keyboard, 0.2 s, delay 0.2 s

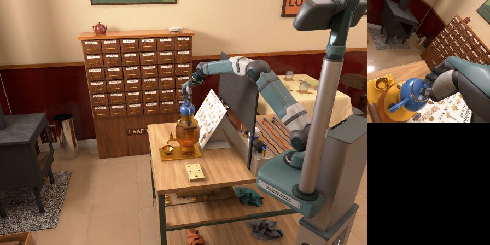R 15 616 1594, -3 100 0, -60 -2 80, 9, tips 16 34 124, 21 58 126, 4 58 125. Base. Camera 974, 0 43 90, 100 1 0

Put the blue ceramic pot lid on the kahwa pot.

> z15 thumb 0 -5 0 index 0 6 0 middle 0 4 0
